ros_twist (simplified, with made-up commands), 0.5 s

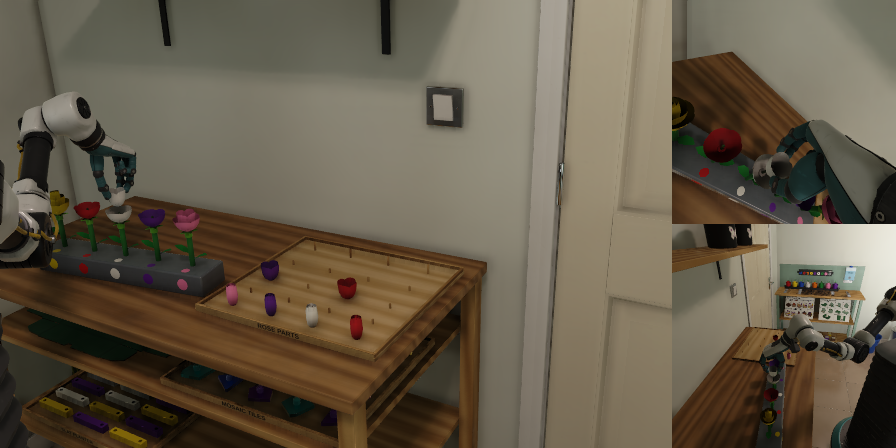R 654 -210 207, 0 -1 -100, 87 -49 1, 33, tips 15 22 124, 24 69 125, 6 71 125, -10 41 60, -21 40 54. Base. Camera -880 -610 693, 93 -5 -37, -7 -100 -5

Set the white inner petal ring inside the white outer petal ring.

twist: {linear: {x: 0.001, y: 0.001, z: -0.020}, angular: {x: 0.00, y: 0.00, z: 0.00}}
gripper: {position: 0.018}
thumb: {thumb_x: 0.000, thumb_y: 0.000, thumb_z: 0.000}
index: {index_x: 0.000, index_y: 0.000, index_z: 0.000}
middle: {middle_x: 0.000, middle_y: 0.000, middle_z: 0.000}
ring: {ring_x: 0.000, ring_y: 0.000, ring_z: 0.000}
little: {little_x: 0.000, little_y: 0.000, little_z: 0.000}
cmd_vel: {linear: {x: 0.000, y: 0.000}, angular: {z: 0.000}}
